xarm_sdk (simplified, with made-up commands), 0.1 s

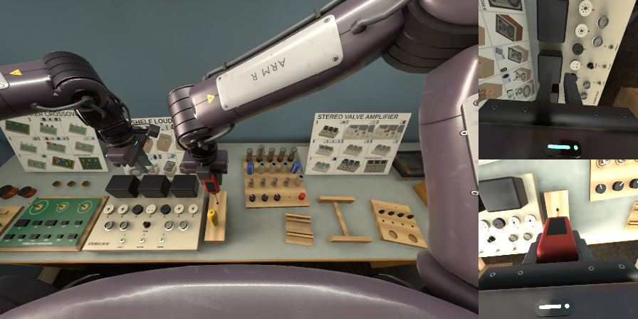R 384 89 1077, 0 0 -100, -2 -100 0, 42. L 427 303 1090, 0 0 -100, -100 0 0, 18. Base. Head 0 52. Camera 131 3 1508, 61 0 -79, 0 -100 0
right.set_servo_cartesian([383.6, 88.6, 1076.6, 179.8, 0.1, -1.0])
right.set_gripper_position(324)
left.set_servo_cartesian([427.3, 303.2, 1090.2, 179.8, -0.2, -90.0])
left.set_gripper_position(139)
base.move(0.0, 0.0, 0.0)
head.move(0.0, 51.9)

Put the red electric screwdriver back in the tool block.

right.set_servo_cartesian([383.4, 88.5, 1077.5, 179.9, 0.1, -1.1])
right.set_gripper_position(247)
left.set_servo_cartesian([427.1, 303.0, 1090.3, 179.8, -0.1, -90.0])
head.move(-0.2, 51.8)
